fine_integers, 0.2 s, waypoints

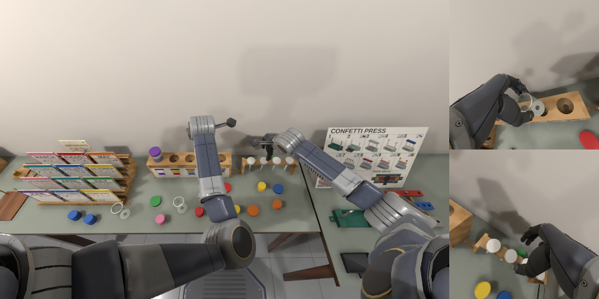R 576 -186 967, 0 0 -100, 100 1 0, 51, tips 15 14 124, 24 80 125, 6 79 125, -10 40 66, -22 39 60. L 575 87 1028, 0 0 -100, -95 -33 0, 38, tips 15 -20 124, 24 -72 126, 7 -72 125, -10 -43 56, -22 -41 51. Base. Head 0 52. Camera 109 -2 1588, 61 0 -79, 0 -100 0
57596,-18628,96657,-22080,-22301,-1,5073,1505,1375,12439,2376,7976,12534,596,7921,12538,-1009,3999,6583,-2159,3870,5992,57534,8658,102794,25581,-18232,-48,3755,1529,-1968,12443,2379,-7206,12558,657,-7241,12509,-982,-4321,5576,-2188,-4128,5064,0,0,0,11,9077

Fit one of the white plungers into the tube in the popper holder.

57605,-18592,95424,-22211,-22197,-15,5116,1517,1344,12442,2374,7993,12535,596,7938,12542,-1023,4016,6746,-2095,3866,5949,57557,8663,102787,25641,-18081,0,2344,1638,-3368,12234,2287,-6468,12431,599,-6549,12326,-995,-4259,5600,-2057,-3950,5211,11,-2,2,-155,8904
